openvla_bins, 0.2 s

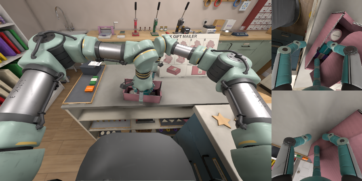R 53 -80 620, -35 65 68, -1 72 -69, 36, tips 0 -26 147, 23 13 147, -22 13 146. L 33 20 491, 2 57 82, -79 -49 36, 66, tips 0 40 147, 35 -21 147, -37 -20 147. Base. Head 0 45. Camera 1299, 0 -70 -71

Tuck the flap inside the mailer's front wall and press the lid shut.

128 128 128 128 128 128 66 128 128 128 128 128 128 128 128 128 129 126 134 148 130 126 119 128 128 128 128 128 128 129 128 127 128 128 128 128 128
